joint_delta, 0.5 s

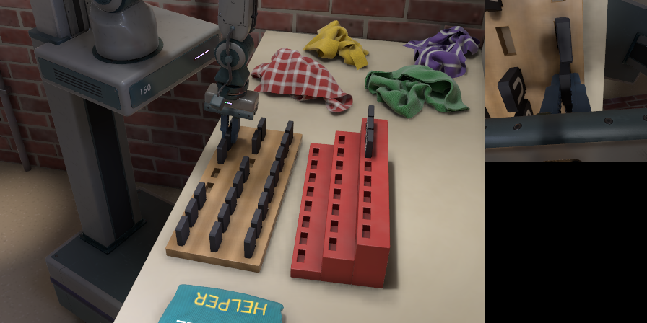R joints -7 42 -2 142 -15 1 -90, 336 18 46, -8 -3 -100, -93 -35 9, 11. Torso joints 574. Base. Camera 1021 -840 821, -48 63 -61, 81 59 -3

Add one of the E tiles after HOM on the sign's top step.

R515450517507498544500489 B500500500
